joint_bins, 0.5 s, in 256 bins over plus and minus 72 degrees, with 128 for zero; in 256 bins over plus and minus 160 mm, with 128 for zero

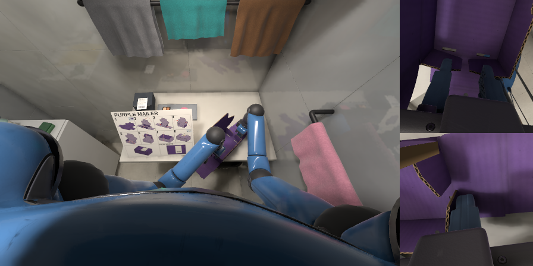R joints -4 18 82 8 -106 -48, 517 -158 23, -12 13 -98, 79 -58 -17, 0. L joints -39 3 110 0 -109 3, 375 -23 68, 6 -5 -100, -59 -81 0, 37. Torso joints 754. Base. Camera 91 10 802, 47 7 -88, 15 -99 0

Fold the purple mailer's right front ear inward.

122 117 144 129 124 135 0 128 128 128 128 128 128 104 128 128 128 128
